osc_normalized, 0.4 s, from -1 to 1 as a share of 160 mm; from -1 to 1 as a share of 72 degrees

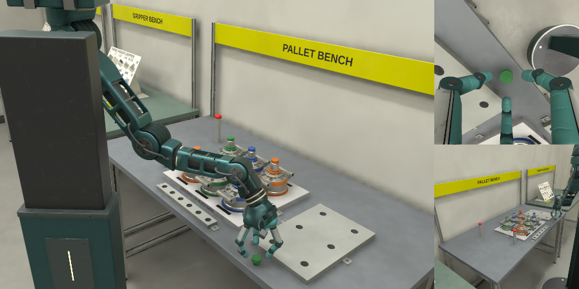R -113 -510 36, 0 0 -100, 51 86 0, 56, tips 0 -36 152, 32 19 152, -31 18 152. Base. Camera -1010 -385 764, 91 0 -41, 1 -100 2

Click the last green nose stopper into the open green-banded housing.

[-0.013, -0.007, -0.038, 0.000, 0.000, 0.000, 0.36, 0.000, 0.032, 0.000, -0.025, -0.009, 0.000, 0.030, -0.013, 0.002, 0.000, 0.000, 0.000]
